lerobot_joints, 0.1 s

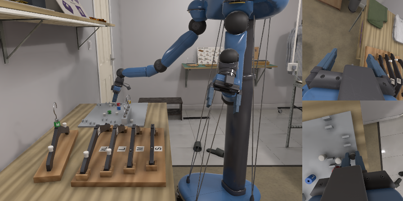R joints 36 38 47 5 -69 -19, 603 -566 35, 28 -9 -96, -31 -95 0, 19. L joints 52 0 140 0 -100 25, 335 539 258, 40 50 -77, 91 -31 27, 94. Torso joints 710. Base. Camera 835 1338 528, -26 -93 -25, -96 27 -2
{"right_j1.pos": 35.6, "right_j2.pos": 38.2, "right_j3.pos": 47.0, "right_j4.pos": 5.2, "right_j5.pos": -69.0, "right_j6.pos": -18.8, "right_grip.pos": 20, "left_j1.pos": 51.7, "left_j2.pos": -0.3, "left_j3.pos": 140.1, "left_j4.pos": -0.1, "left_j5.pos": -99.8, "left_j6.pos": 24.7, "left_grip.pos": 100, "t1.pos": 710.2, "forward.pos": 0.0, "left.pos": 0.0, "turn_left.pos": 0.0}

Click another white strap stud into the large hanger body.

{"right_j1.pos": 35.5, "right_j2.pos": 37.6, "right_j3.pos": 49.7, "right_j4.pos": 5.2, "right_j5.pos": -71.1, "right_j6.pos": -18.5, "right_grip.pos": 0, "left_j1.pos": 51.7, "left_j2.pos": -0.3, "left_j3.pos": 140.0, "left_j4.pos": 0.0, "left_j5.pos": -99.8, "left_j6.pos": 24.7, "left_grip.pos": 100, "t1.pos": 710.2, "forward.pos": 0.0, "left.pos": 0.0, "turn_left.pos": 0.0}
